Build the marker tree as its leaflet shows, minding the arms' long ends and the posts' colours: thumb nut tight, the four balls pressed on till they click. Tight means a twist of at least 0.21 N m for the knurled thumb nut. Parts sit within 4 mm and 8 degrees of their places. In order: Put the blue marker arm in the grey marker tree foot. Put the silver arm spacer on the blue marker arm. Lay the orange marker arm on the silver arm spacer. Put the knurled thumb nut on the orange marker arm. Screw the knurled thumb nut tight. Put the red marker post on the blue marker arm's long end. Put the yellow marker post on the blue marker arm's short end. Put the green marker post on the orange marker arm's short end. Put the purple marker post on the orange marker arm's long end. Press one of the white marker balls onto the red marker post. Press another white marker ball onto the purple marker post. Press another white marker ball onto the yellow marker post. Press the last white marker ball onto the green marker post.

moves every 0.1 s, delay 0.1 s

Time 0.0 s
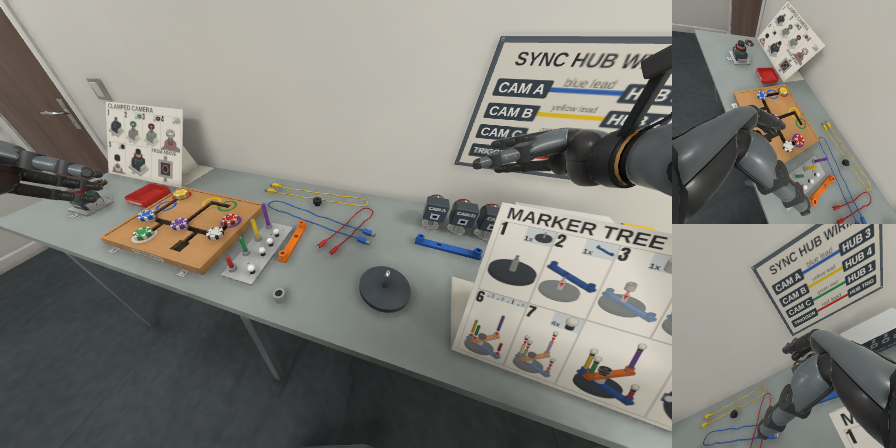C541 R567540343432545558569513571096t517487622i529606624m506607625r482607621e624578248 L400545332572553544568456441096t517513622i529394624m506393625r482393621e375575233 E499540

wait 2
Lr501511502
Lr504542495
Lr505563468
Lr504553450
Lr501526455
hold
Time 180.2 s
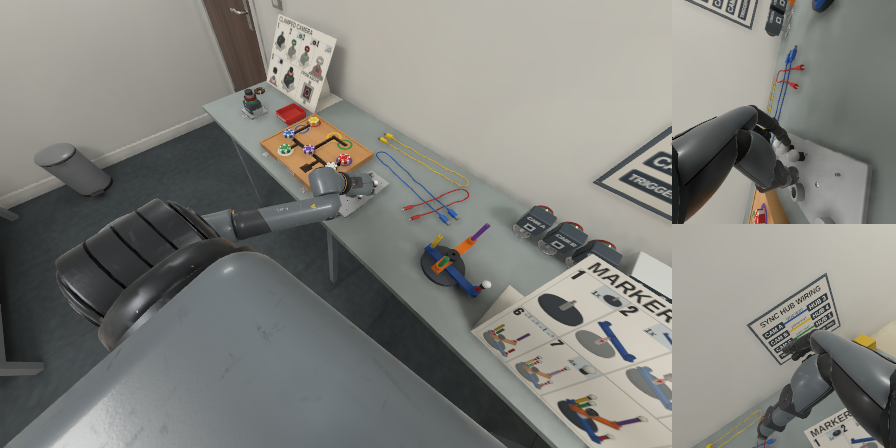C558 R623534280483545588598513512096t517487622i529606623m506607625r482607621e609572171 L521649378505584554402513488018t517478623i526430625m506456575r487460567e420601305 E537557

Lt500497500i500505500
Lt500497500i500505500
Lt500497500i500505500
Lt500497500i500505500
Lt500497500i500505500
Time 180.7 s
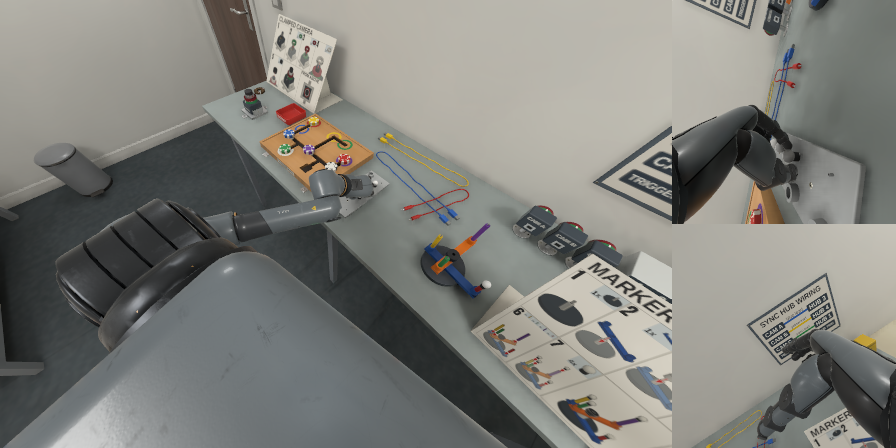C558 R623534280483545588598513512096t517487622i529606623m506607625r482607621e609572171 L521650378505584554402513488010t517474623i525438625m506456575r487460567e420602305 E537557

Lt500496500i500505500
Lt500499500i500503499
Lt500495499i499506498m500500499r500500499
Lt501490497i499510495m500500497r500500497
Lt501488497i499510496
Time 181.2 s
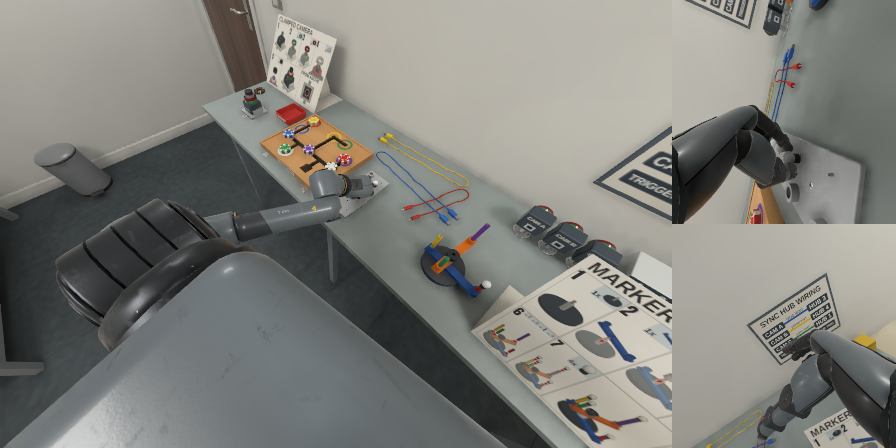C558 R623534280483545588598513512096t517487622i529606623m506607625r482607621e609572171 L521650378505584554402513488007t517473623i524442625m506456574r487460566e420601305 E537557

Lt502487497i499511496m500500497r500500497
Lm500500497r500500497
Lm500500497r500500497
L500498499i499512496m500500497r500500497
L500488499
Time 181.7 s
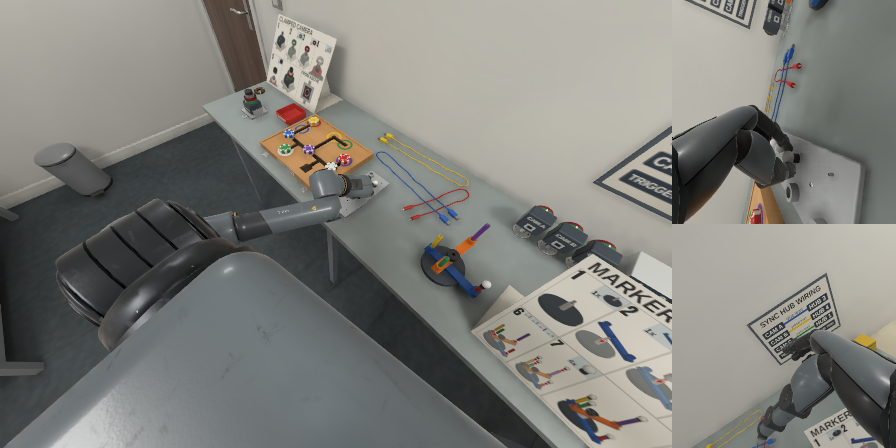C558 R623534280483545588598513512096t517487622i529606623m506607625r482607621e609572171 L521650378505584554402513488005t516471623i524442625m506456570r487460562e420601305 E537557

L501477499500501500500t503489497m500500497r500499497
L509469495500503500500
L519466488500505500500
L530470480500507500500m500500497r500499498
L538477474500507500500
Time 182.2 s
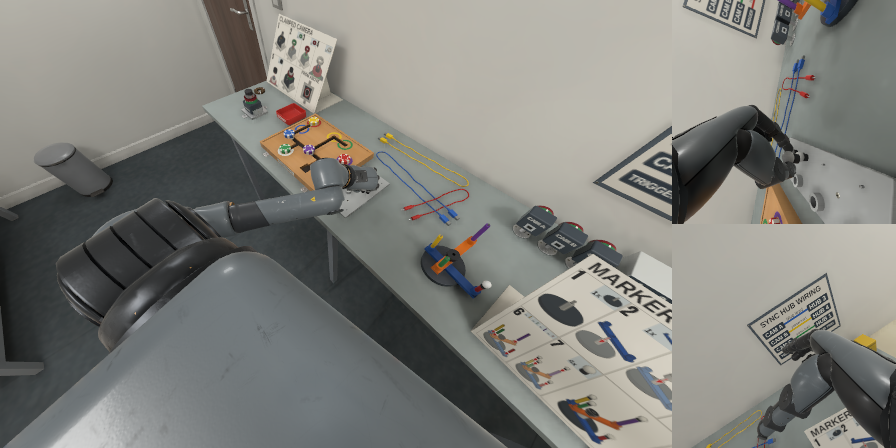C558 R623534280483545588598512512096t517487622i529606623m506607625r482607621e609572171 L526638375507584554401513492005t516471623i524442625m506456566r487459558e419597309 E537557

L541481472499507500500
L542480471499507500500
L542480471500507500500
L542480472500507500500
L542481472500507500500
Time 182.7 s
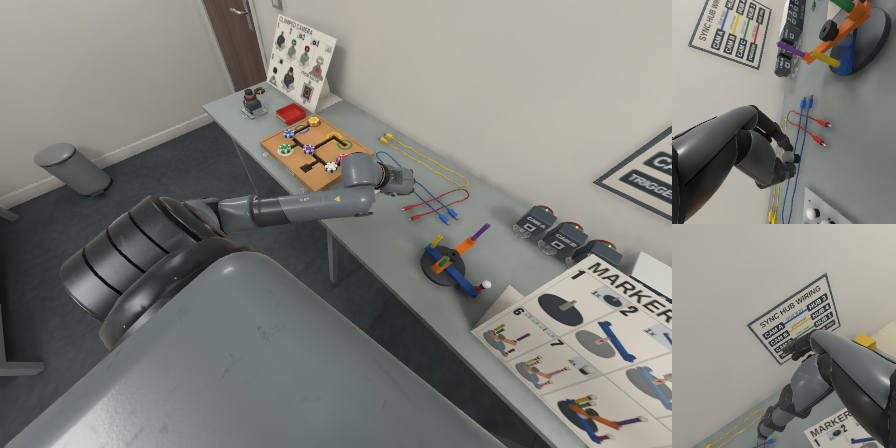C558 R623534280483545588598513512096t517487622i529606623m506607625r482607621e609572171 L547627360514584553401513505005t516471623i524442625m506456563r487458556e431600317 E537557

L542480471500507500500
L542480472500507500500
L541480472500507499500
L542480471499507499500
L541481472499507500500t504489497m500499500r500499500
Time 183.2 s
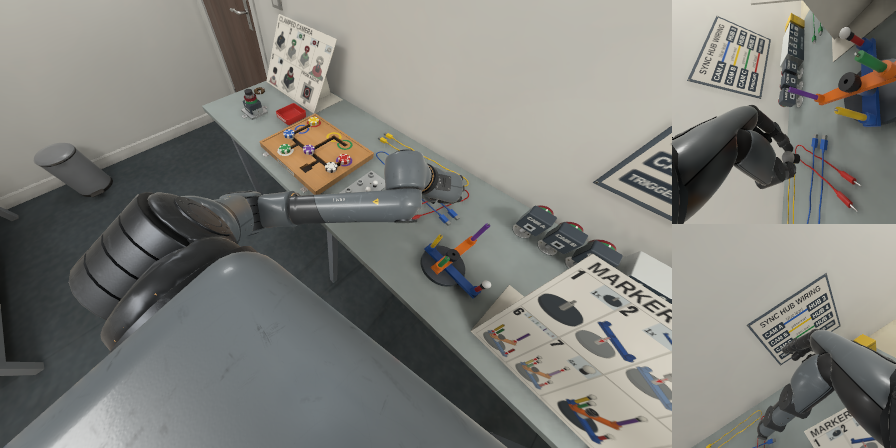C558 R623534280483545588598513512096t517487622i529606623m506607625r482607621e609572171 L570616345521584551403513518005t516471623i524442625m506456563r487458556e452602323 E537557

L542480472500507500500
L541481472500507500500
L538487474500507499500
L531496478500507499500
L518508487500506499500
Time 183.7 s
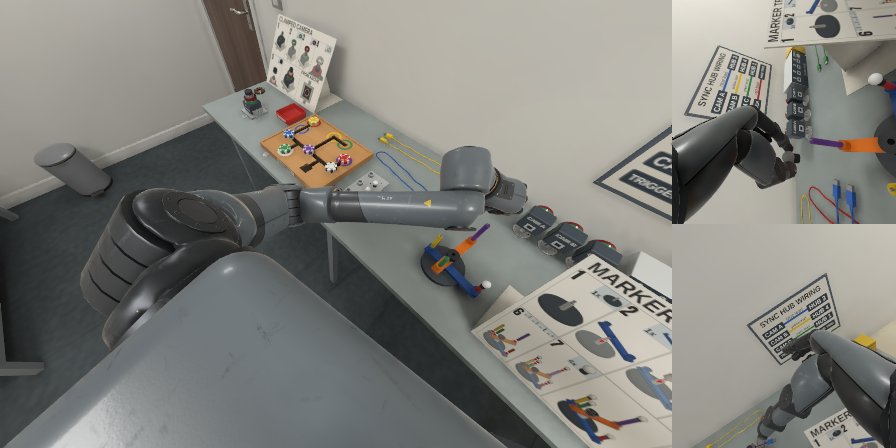C558 R623534280483545588598513512096t517487622i529606623m506607625r482607621e609572171 L594607329527584547406513532006t517471623i524442625m506455563r486457556e477598325 E537557

L505516496
L499514501
L499505501500501500500
hold
hold
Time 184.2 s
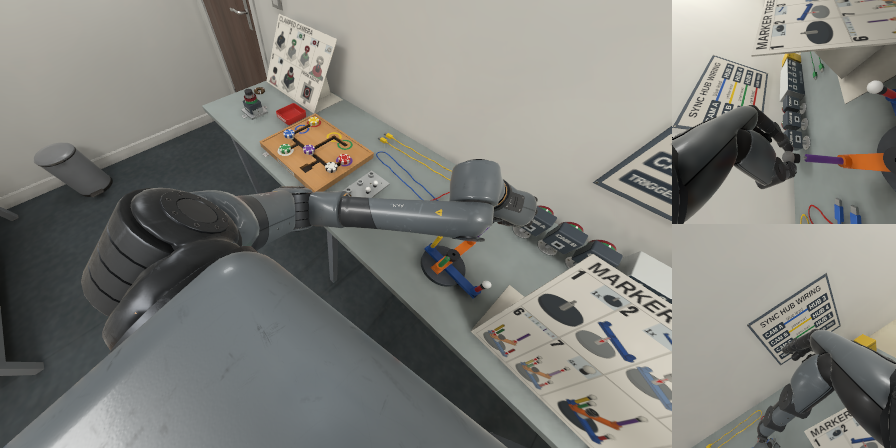C558 R623534280483545588598512512096t517487622i529606623m506607625r482607621e609572171 L598611327530584546408514536006t517471623i524442625m506455563r486457556e477599324 E537557

L499503499499500499500
L499504498499500498500
L499503499500500498500
hold
hold
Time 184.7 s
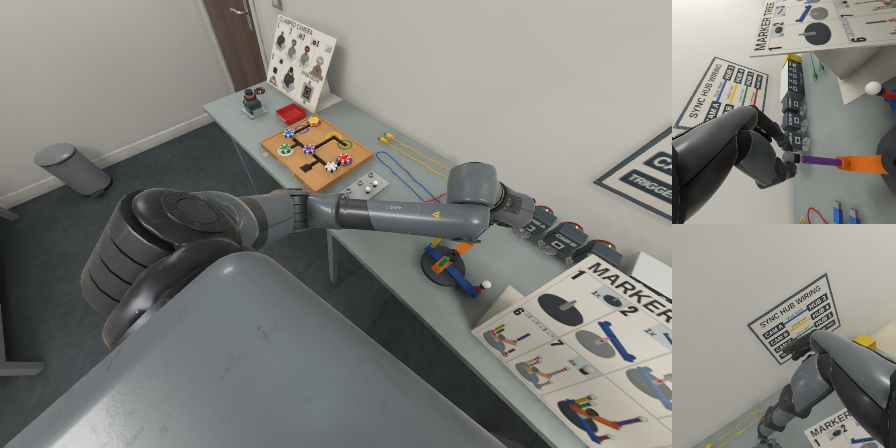C558 R623534280483545588598513512096t517487622i529606623m506607625r482607621e609572171 L598612326532583545408515536006t517471623i524442625m506455563r486457556e476600323 E537557

hold
hold
L499501500
L499502500499500499500
L499503500
L500503501
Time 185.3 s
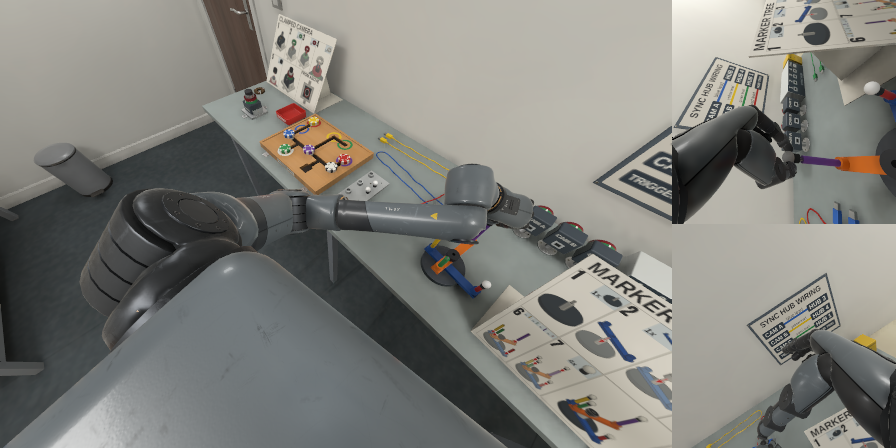C558 R623534280483545588598513512096t517487622i529606623m506607625r482607621e609572171 L597613326532584544408517536006t517471623i524442625m506455563r486457556e475601323 E537557

L500503500
L500504500
L500504500
L500504500
L499505500
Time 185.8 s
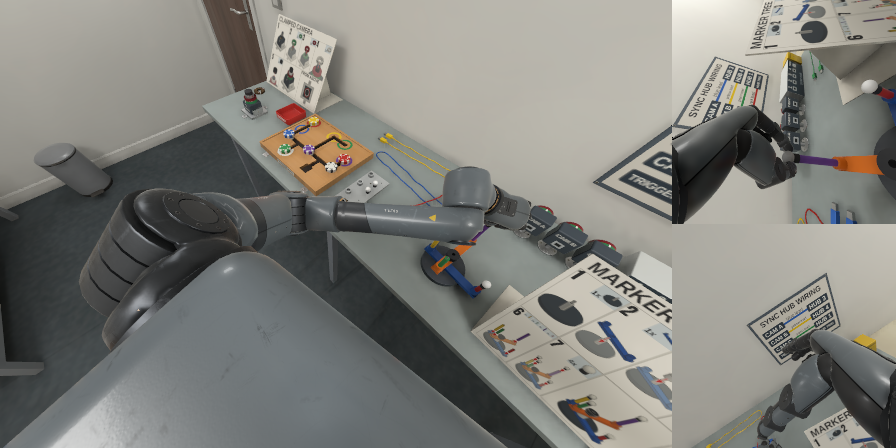C558 R623534280483545588598513512096t517487622i529606623m506607625r482607621e609572171 L597615326533583544408517536006t517471623i524442625m506455563r486457556e475601323 E537557

hold
hold
L500504501
hold
hold
L500500500500500500500
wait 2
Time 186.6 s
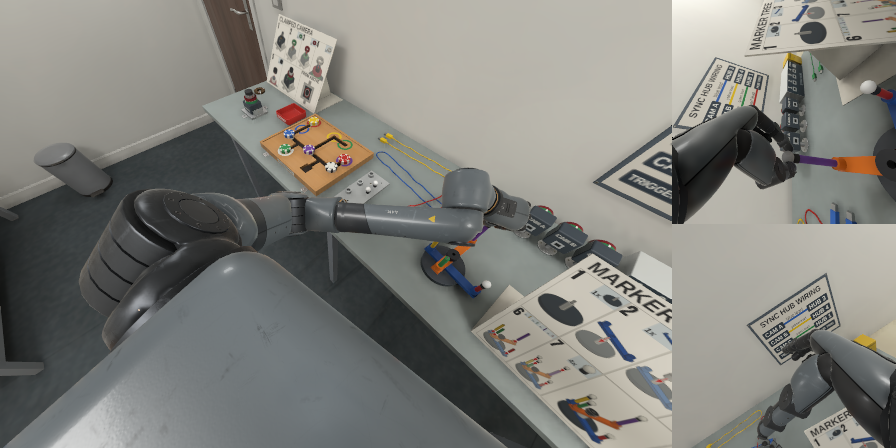C558 R623534280483545588598513512096t517487622i529606623m506607625r482607621e609572171 L597615326533583544408517536006t517471623i524442625m506455563r486457556e475601323 E537557

L500501501
hold
L500500500
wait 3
L500502500t503491498i499510496
L499504501500499501500t501497500i499504499
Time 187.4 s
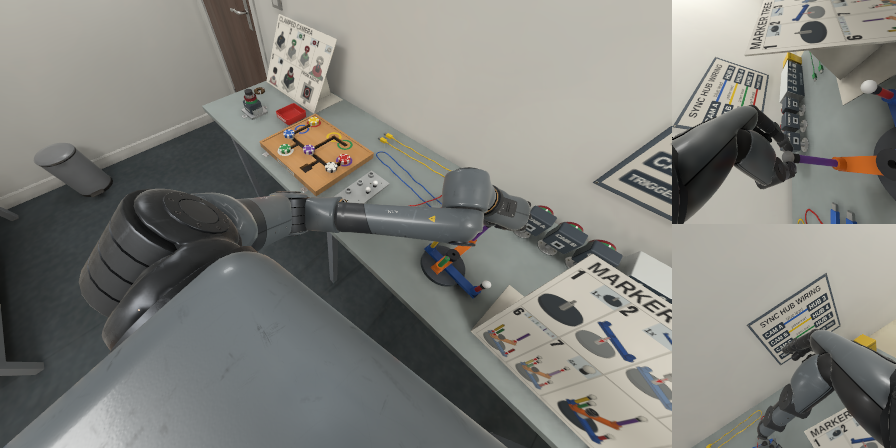C558 R623534280483545588598513512096t517487622i529606623m506607625r482607621e609572171 L597615326533583545408517536006t517471623i524442625m506455563r486457556e475601323 E537557

Lt500501500i500499500
L500503500500499500500t500501500
Lt500502500i500497500
L500498500t500503500i500497500
L500488500t500506500i501492500m500501503r500501502
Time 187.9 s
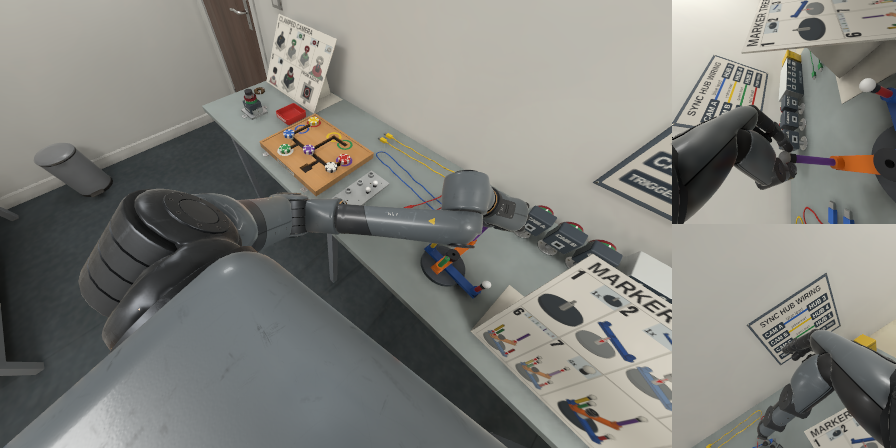C558 R623534280483545588598513512096t517487622i529606623m506607625r482607621e609572171 L597616326532583545408517535009t516473623i525440625m506455563r486457556e475602322 E537557

L498478501t500511500i501487500m500501507r500501505
L492476507500497501500i501487500m500502507r500501505
L484480515500493501500t500505500m500500507r500501505
L473496523500491500500t500501500m500500505r500501505
L465510529500491500500t500499500r500501504
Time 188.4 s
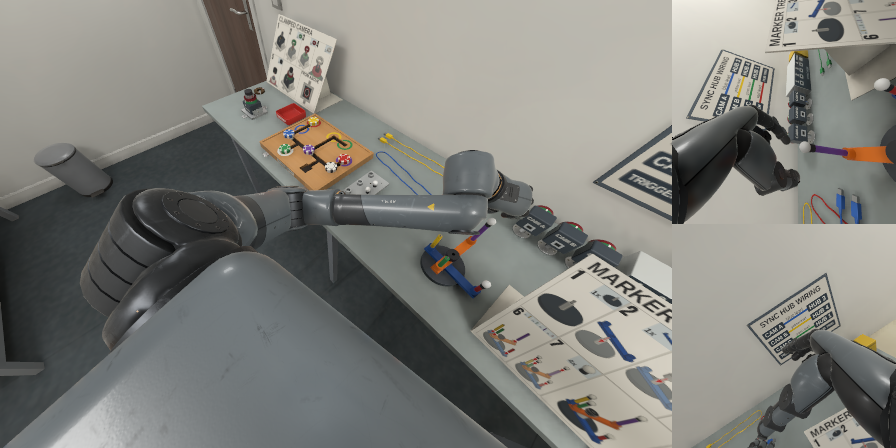C558 R623534280483545588598513512096t517487622i529606623m506607625r482607621e609572171 L592607331529583547406516529025t516483623i526426625m506457572r487459562e474600325 E537557

L461517532500491501500r500501503
L461518533501491501500
L462518532501491500500m500500501
L463519532500491501500r500500501
L462519533500490501500
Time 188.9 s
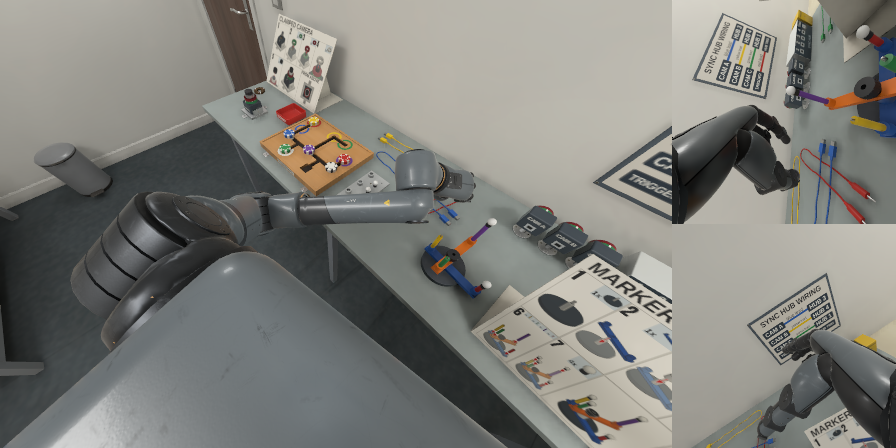C558 R623534280483545588598513512096t517487622i529606623m506607625r482607621e609572171 L571616348520583552402516512024t516482623i526425625m506457575r487460566e455602323 E537557

L462519533501490501500
L462518532501491501500
L462518532500491500500
L462518533500491500500
L462518533501491501500
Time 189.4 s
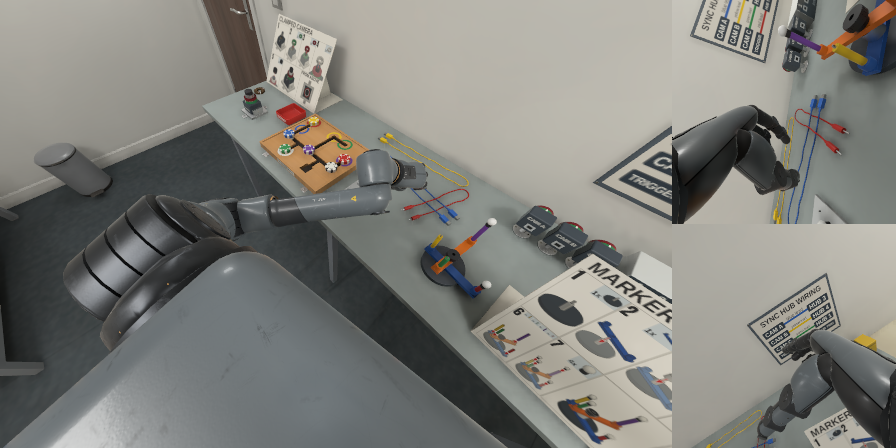C558 R623534280483545588598513512096t517487622i529606623m506607625r482607621e609572171 L550626366510583554401515495024t516482623i526425625m506457575r487460567e438602318 E537557

L462518533501490501500
L463519532500490501500
L468522527500491500500
L475526521501492500500
L487526512501494501500
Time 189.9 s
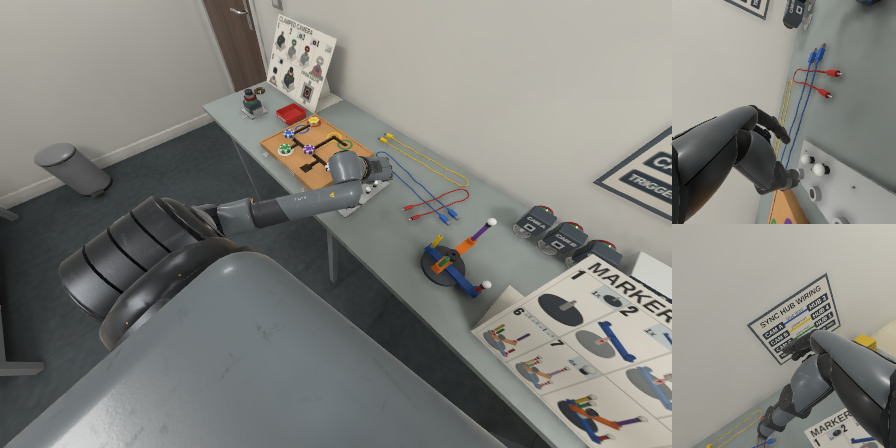C558 R623534280483545588598513512096t517487622i529606623m506607625r482607621e609572171 L531637382500583555403514478024t516482623i526425625m506457575r487460567e429601313 E537557

L496523504500496501500
L501513499
hold
hold
L499500500
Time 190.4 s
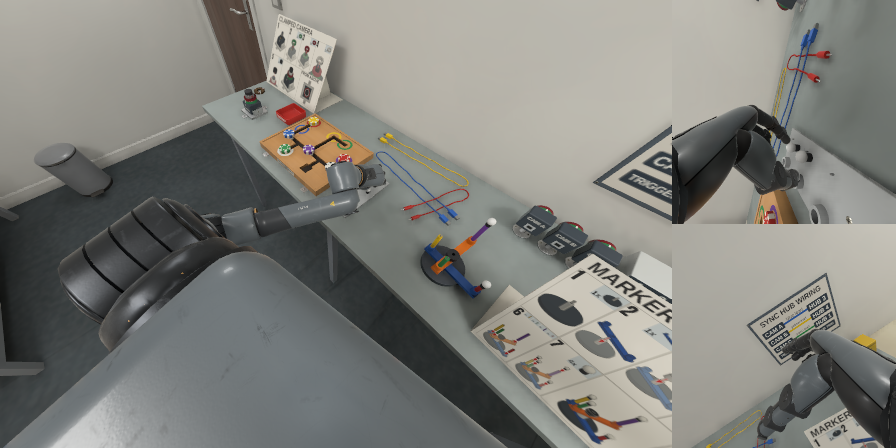C558 R623534280483545588598513512096t517487622i529606623m506607625r482607621e609572171 L529645384496583555404513474024t516482623i526425625m506457575r487460567e430605309 E537557

hold
hold
L501507500t500495500i499505500
L501513500
L500514500i499505500
L499511500t500497500i499505500
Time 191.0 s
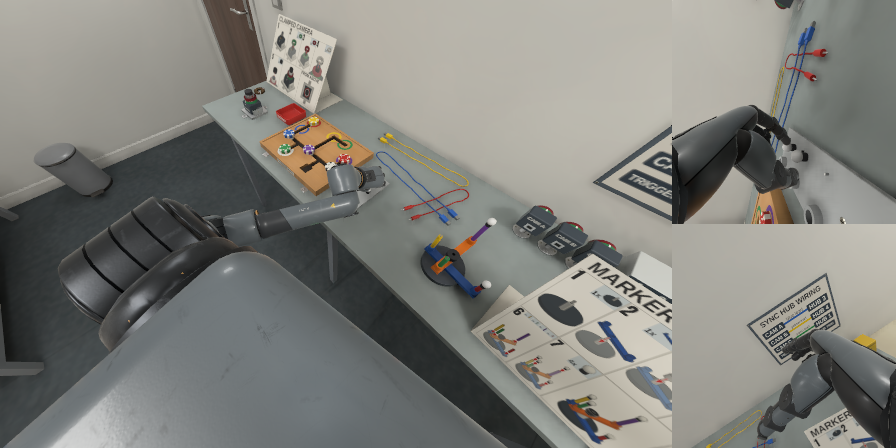C558 R623534280483545588598513512096t517487622i529606623m506607625r482607621e609572171 L529647384496583555404513474019t516479623i526429625m506457575r487460567e431606309 E537557

Lt500497500i499505500
Lt500497500i499506500
L500500500t500496500i499506500
Lt500496500i499506500
Lt500496500i499506500
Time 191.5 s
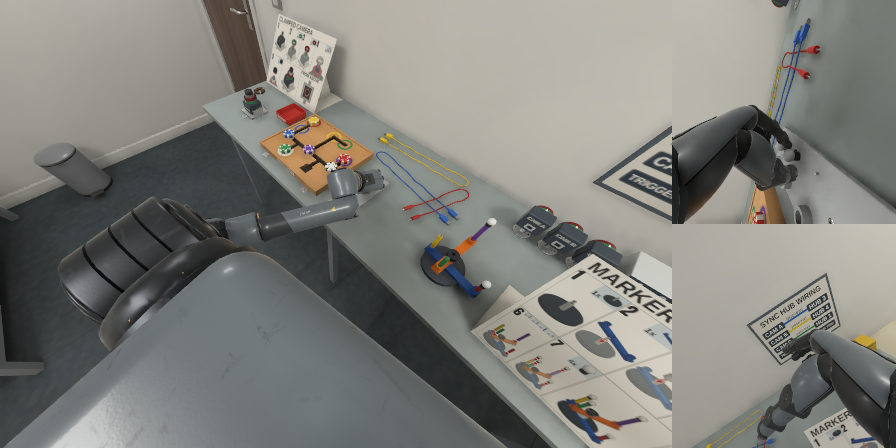C558 R623534280483545588598513512096t517487622i529606623m506607625r482607621e609572171 L529650384496583555404513474010t517474623i525437625m506457575r487460567e431607308 E537557

Lt500496500i499506499
Lt501500500i500502499
Lt501496499i500505498m500500499r500500499
Lt501491498i499509497m500500497r500500497
Lt501488497i499511496
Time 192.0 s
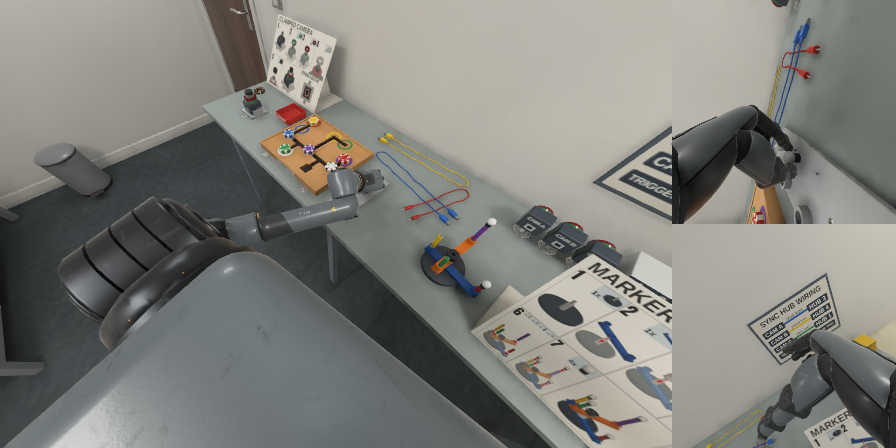C558 R623534280483545588598513512096t517487622i529606623m506607625r482607621e609572171 L529650384496583555404513474007t517473623i525441625m506457574r487460566e431607308 E537557

Lm500500497r500500497
Lt502488497i499511496m500500497r500500497
Lm500500497r500500497
Lt503488497m500500497r500500497
L500498500m500500497r500500497
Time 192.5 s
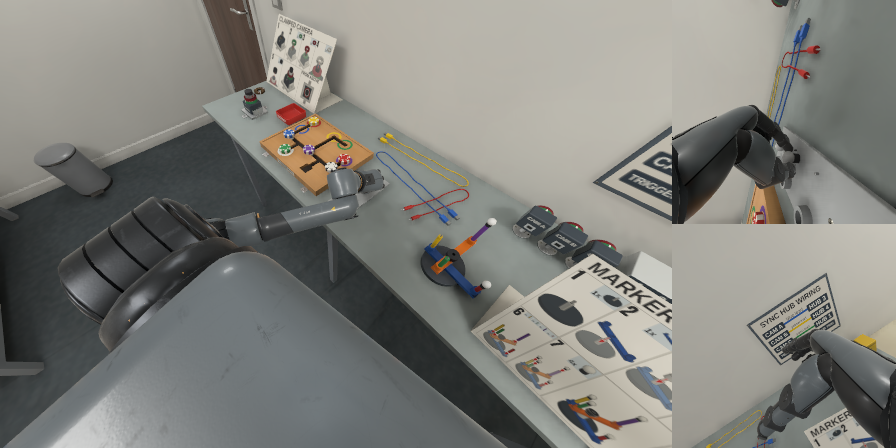C558 R623534280483545588598513512096t517487622i529606623m506607625r482607621e609572171 L529650384496583555404513474005t515471623i524442625m506457570r487460561e431607308 E537557

L500490500
L501479499m500500497r500499497
L504471494501503500500
L509468486500507500500
L517473475500509500500m500499498r500499499
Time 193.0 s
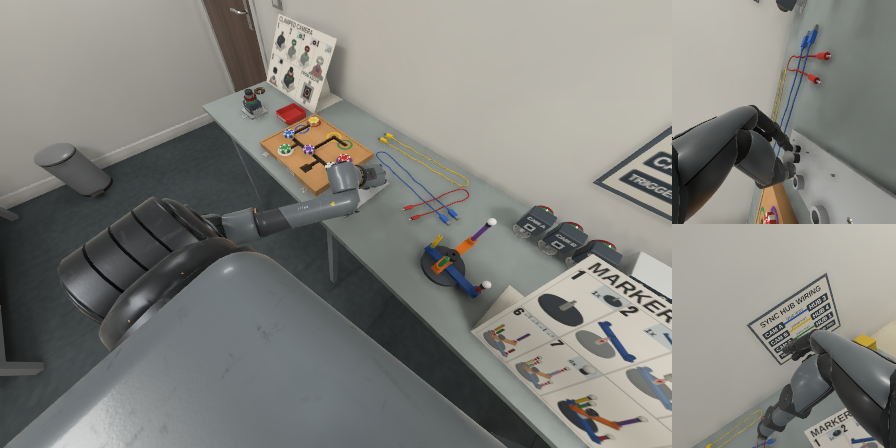C558 R623534280483545588598513512096t517487622i529606623m506607625r482607621e609572171 L530641383498583556404513477005t515471623i524442625m506456566r487459557e428603311 E537557

L524481466500509500500
L527485463500509500500
L528485462500510500500
L528485462499509500500
L528485461499509500500
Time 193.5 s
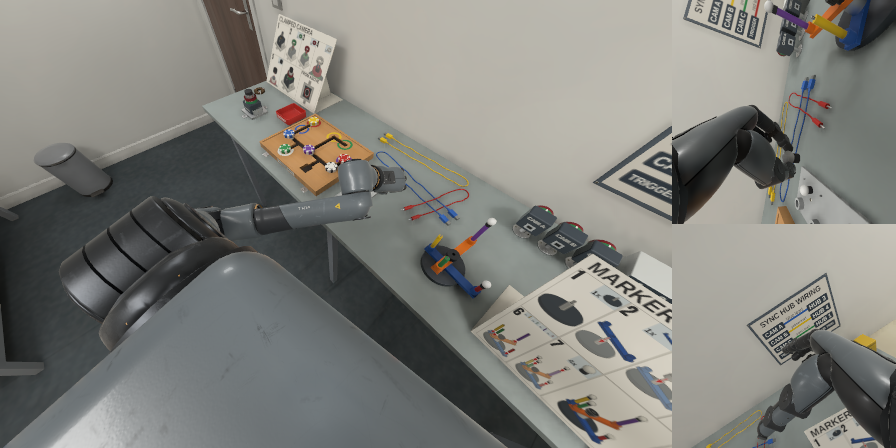C558 R623534280483545588598513512096t517487622i529606623m506607625r482607621e609572171 L544631364508583556401513494005t515471623i524442625m506455564r487458557e432603313 E537557

L527485461500509500500
L527485462500509500500
L527484462499510500500
L527485462499510500500
L528485462500509500500
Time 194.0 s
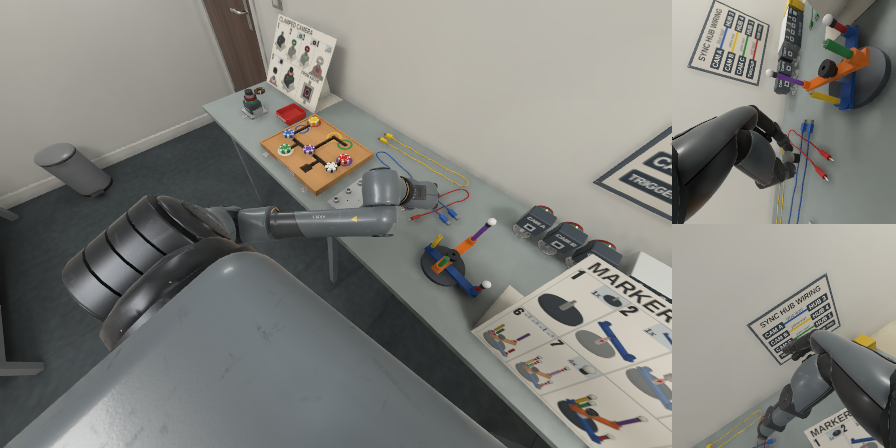C558 R623534280483545588598513512096t517487622i529606623m506607625r482607621e609572171 L557623345516583553401513509005t515471623i524442625m506455564r487458557e440605316 E537557

L527487463500509500500
L523494467500509500500
L518502474499509500500t504488497r500499500
L510511486499507500500
L503516496500504499500
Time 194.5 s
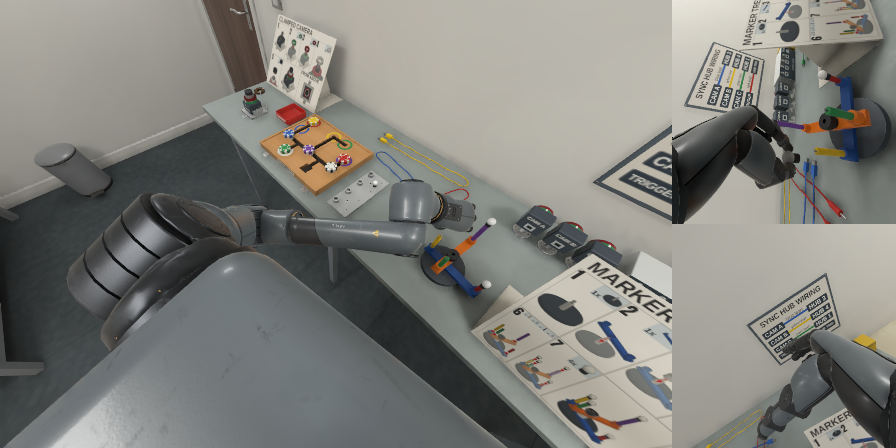C558 R623534280483545588598513512096t517487622i529606623m506607625r482607621e609572171 L571619327525583550404513526005t516471623i524442625m506455564r486458557e451606318 E537557

L499513499
L499505500
hold
hold
hold
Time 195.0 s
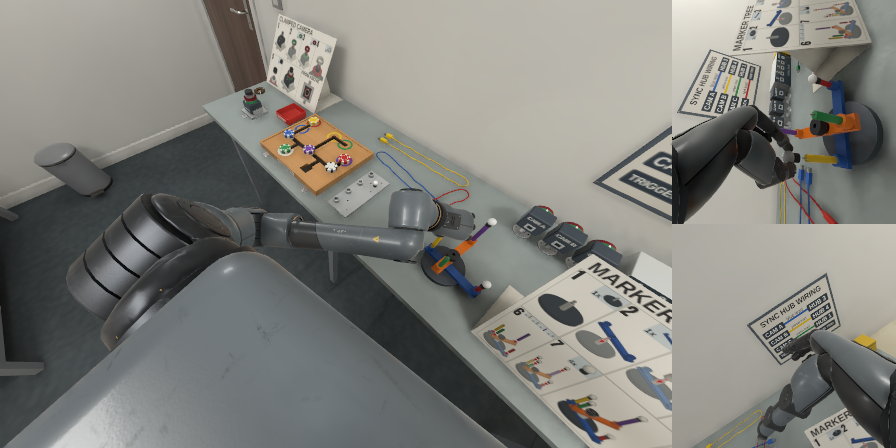C558 R623534280483545588598512512096t517487622i529606623m506607625r482607621e609572171 L572624326527583549405514529005t516471623i524442625m506455564r486457557e451607316 E537557

L500501500499500500500
L500503500
L500504500
L500504499
L500503499
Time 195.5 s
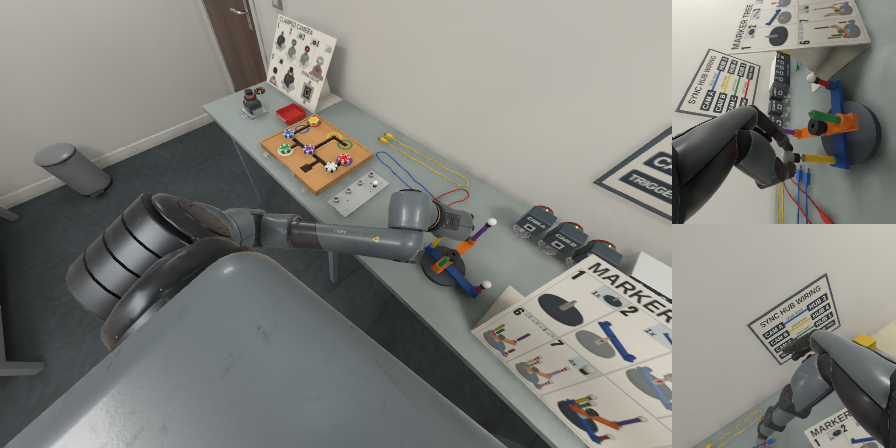C558 R623534280483545588598513512096t517487622i529606623m506607625r482607621e609572171 L572625326527583548405514529005t516471623i524442625m506455564r486457557e450607316 E537557

L500503500
L500503500
L500504500
L500504500
L500504500
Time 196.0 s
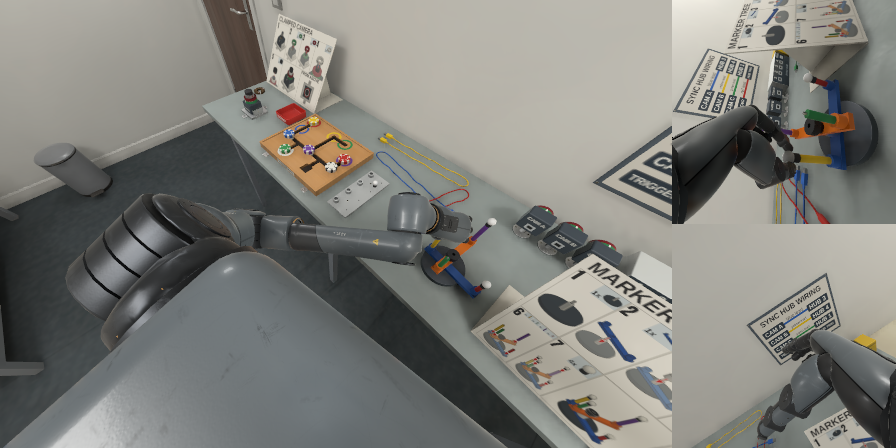C558 R623534280483545588598513512096t517487622i529606623m506607625r482607621e609572171 L572627325527583548405514529005t516471623i524442625m506455564r486457557e450608315 E537557

L500504500
L500504500
L499504500
L499504500499500501500
hold
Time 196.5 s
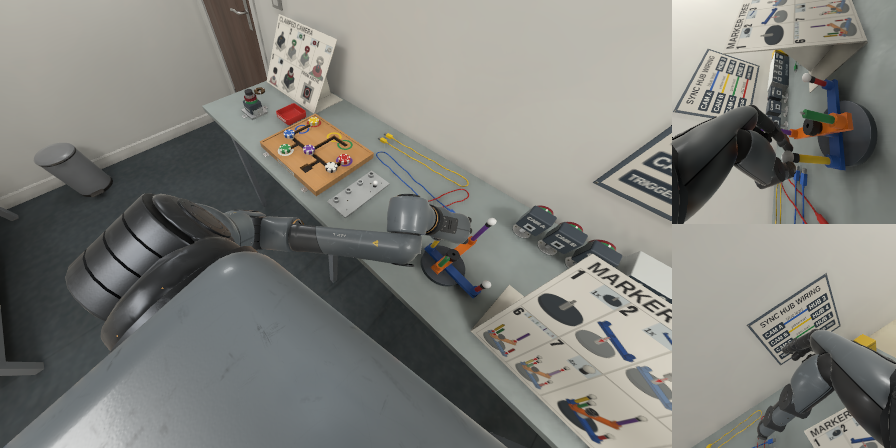C558 R623534280483545588598512512096t517487622i529606623m506607625r482607621e609572171 L572627325527583548405514529005t516471623i524442625m506455564r486457557e450608315 E537557

hold
L500500500500500500500
hold
L500501501
hold
hold
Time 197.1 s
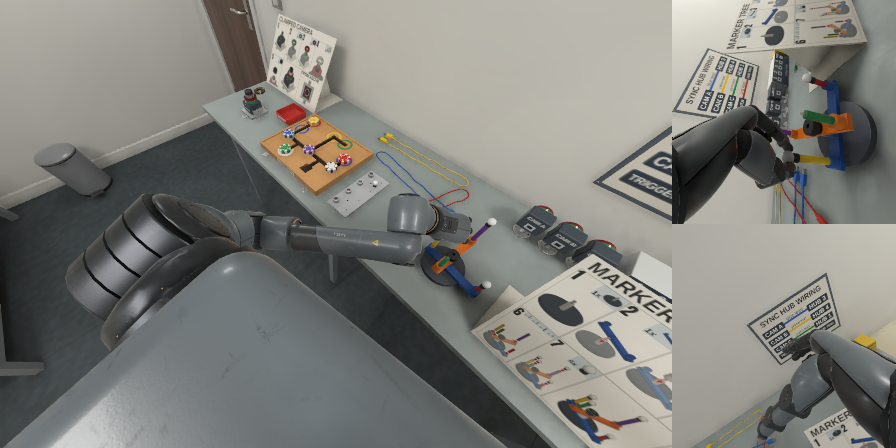C558 R623534280483545588598513512096t517487622i529606623m506607625r482607621e609572171 L572627325527583548405514529005t516471623i524442625m506455564r486457557e450608315 E537557

L500500500
hold
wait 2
L500502501t503491498i499509497
L500504501500499500500t501497499i500503499
Lt500501500i500499500
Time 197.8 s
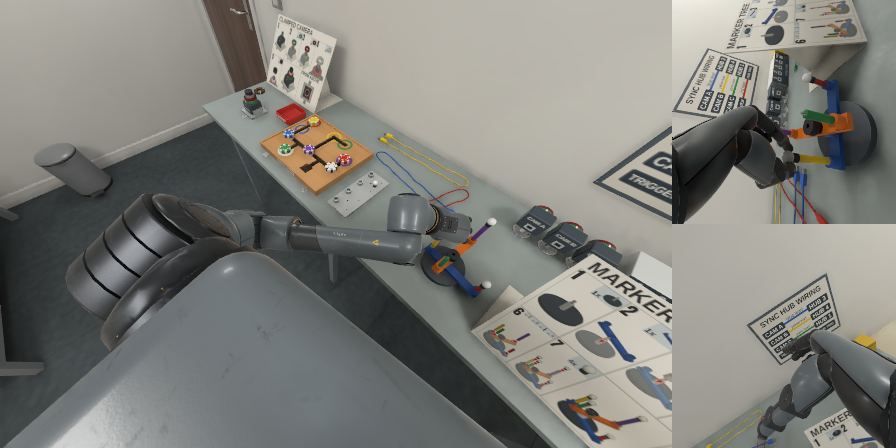C558 R623534280483545588598512512096t517487622i529606623m506607625r482607621e609572171 L572627326527583548405514529005t516471623i524442625m506455564r486457557e450608315 E537557

Lt500501500i500499500
L500500500500499500500t500502500i500498500
L500497500t500503500i500497500
L500489500500501500500t501506500i501492500m500500502r500501501
L499480501t501511500i501486500m500501506r500501505
